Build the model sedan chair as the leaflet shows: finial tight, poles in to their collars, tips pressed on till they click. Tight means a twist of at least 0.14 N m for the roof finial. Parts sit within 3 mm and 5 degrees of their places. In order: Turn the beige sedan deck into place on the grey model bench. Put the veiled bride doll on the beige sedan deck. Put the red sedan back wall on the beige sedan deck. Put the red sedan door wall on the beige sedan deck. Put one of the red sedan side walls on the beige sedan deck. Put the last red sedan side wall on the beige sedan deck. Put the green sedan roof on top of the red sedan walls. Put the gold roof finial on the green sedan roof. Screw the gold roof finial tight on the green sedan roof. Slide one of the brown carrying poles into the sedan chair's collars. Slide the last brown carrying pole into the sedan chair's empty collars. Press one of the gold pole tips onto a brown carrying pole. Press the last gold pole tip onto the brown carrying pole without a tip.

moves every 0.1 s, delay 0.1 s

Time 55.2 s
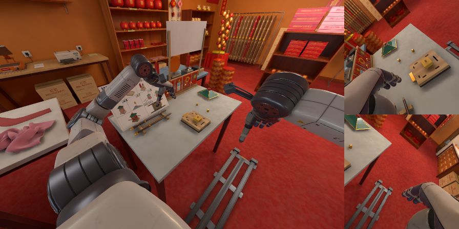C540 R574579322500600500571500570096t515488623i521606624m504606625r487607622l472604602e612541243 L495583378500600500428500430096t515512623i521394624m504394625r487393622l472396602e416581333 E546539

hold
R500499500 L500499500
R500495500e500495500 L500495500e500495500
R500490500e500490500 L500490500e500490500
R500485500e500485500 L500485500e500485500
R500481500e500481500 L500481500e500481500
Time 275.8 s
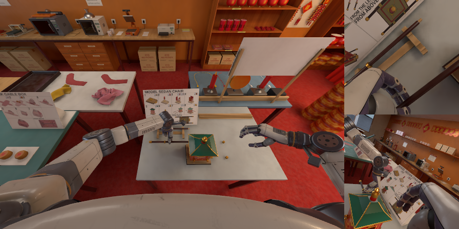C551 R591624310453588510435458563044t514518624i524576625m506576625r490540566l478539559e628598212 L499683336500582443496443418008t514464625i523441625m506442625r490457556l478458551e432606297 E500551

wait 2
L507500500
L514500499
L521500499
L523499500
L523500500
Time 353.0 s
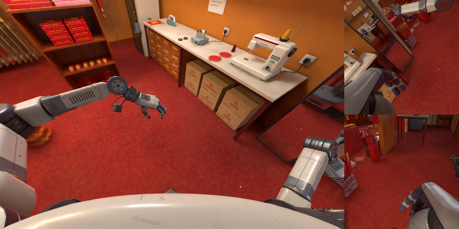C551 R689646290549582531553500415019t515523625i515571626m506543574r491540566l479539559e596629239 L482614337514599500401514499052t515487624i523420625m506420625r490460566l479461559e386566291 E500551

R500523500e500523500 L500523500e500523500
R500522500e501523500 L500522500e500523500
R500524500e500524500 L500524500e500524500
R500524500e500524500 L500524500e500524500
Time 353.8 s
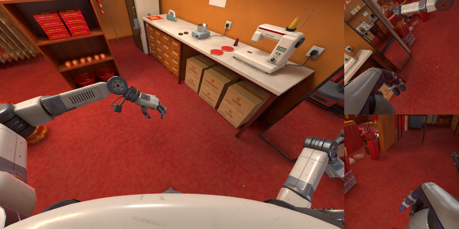C551 R689646290549582531553500415019t515523625i515571626m506543574r491540566l479539559e596629239 L482614337514599500401514499052t515487624i523420625m506420625r490460566l479461559e386566291 E500551

R500522500e500523500 L500523500e500522500
R500523500e500523500 L500523500e500523500
R500522500e500523500 L500522500e500523500
R500523500e500523500 L500523500e500523500
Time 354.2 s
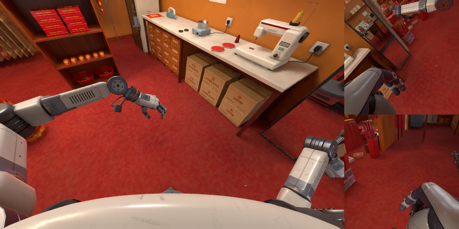C551 R689646290549582531553500415019t515523625i515571626m506543574r491540566l479539559e596629239 L482614337514599500401514499052t515487624i523420625m506420625r490460566l479461559e386566291 E500551

R500523500e500523500 L500523500e500523500
R500524500e500523500 L500524500e500523500
R500523500e500523500 L500523500e500523500
R500524500e500523500 L500524500e500523500
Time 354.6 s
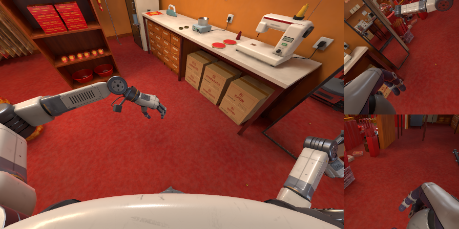C551 R689646290549582531553500415019t515523625i515571626m506543574r491540566l479539559e596630239 L482614337514599500401514499052t515487624i523420625m506420625r490460566l479461559e386568291 E500551

R500522500e500523500 L500522500e500523500
R500523500e500523500 L500523500e500523500
R500522500e500523500 L500522500e500523500
R500523500e500523500 L500523500e500523500
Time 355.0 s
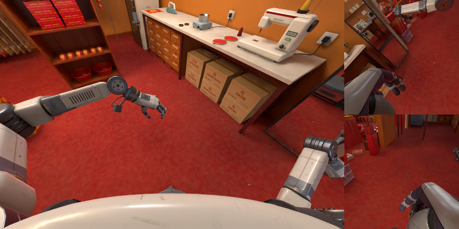C551 R689646290549582531553500415019t515523625i515571626m506543574r491540566l479539559e596629239 L482614337514599500401514499052t515487624i523420625m506420625r490460566l479461559e386566291 E500551

R500523500e500523500 L500523500e500523500
R500522500e500523500 L500523500e500523500
R500521500e501523500 L500521500e500522500
R500517500e502522500 L500517500e500520500
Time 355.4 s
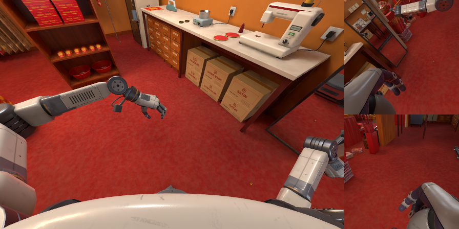C551 R689646290549582531553500415019t515523625i515571626m506543574r491540566l479539559e596629239 L482614337514599500401514499052t515487624i523420625m506420625r490460566l479461559e386566291 E500551

R500514500e502518500 L500513500e500516500
R500510500e501512500 L500509500e500511500
R500506500e500506500 L500506500
hold
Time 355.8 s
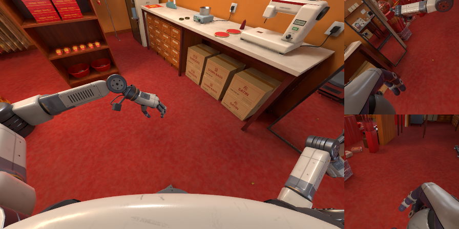C551 R689644290549582531553500415019t515523625i515571626m506543574r491540566l479539559e596628239 L482612337514599500401514499052t515487624i523420625m506420625r490460566l479461559e386566291 E500551

hold
hold
hold
R500503500 L500503500
R500506500e500506500 L500506500e500506500
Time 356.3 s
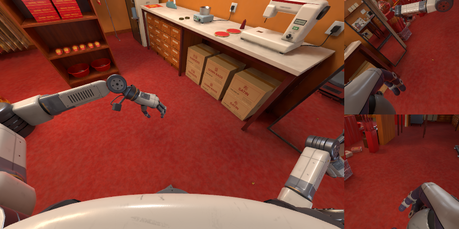C551 R689644290549582531553500415019t515523625i515571626m506543574r491540566l479539559e596628239 L482612337514599500401514499052t515487624i523420625m506420625r490460566l479461559e386566291 E500551

R500510500e500511500 L500510500e500510500
R500514500e500515500 L500513500e500514500
R500516500e500516500 L500516500e500516500
R500520500e500519500 L500520500e500520500
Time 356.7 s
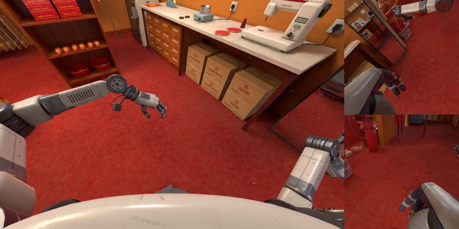C551 R689644290549582531553500415019t515523625i515571626m506543574r491540566l479539559e596628239 L482613337514599500401514499052t515487624i523420625m506420625r490460566l479461559e386566291 E500551

R500523500e500522500 L500523500e500522500
R500527500e499524500 L500526500e500525500
R500528500e499524500 L500528500e500525500
R500527500e499524500 L500527500e500525500
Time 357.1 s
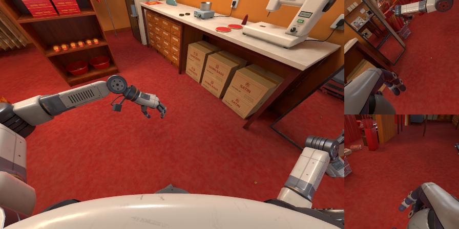C551 R689645290549582531553500415019t515523625i515571626m506543574r491540566l479539559e596629239 L482613337514599500401514499052t515487624i523420625m506420625r490460566l479461559e386566291 E500551

R500525500e500524500 L500525500e500524500
R500525500e500524500 L500525500e500525500
R500524500e500524500 L500524500e500524500
R500524500e500524500 L500524500e500524500
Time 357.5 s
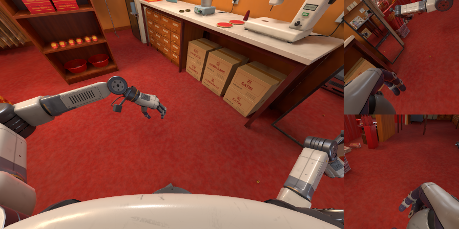C551 R689646290549582531553500415019t515523625i515571626m506543574r491540566l479539559e596629239 L482614337514599500401514499052t515487624i523420625m506420625r490460566l479461559e386566291 E500551

R500523500e500524500 L500523500e500524500
R500524500e500524500 L500524500e500524500
R500523500e500524500 L500523500e500524500
R500524500e500524500 L500524500e500524500
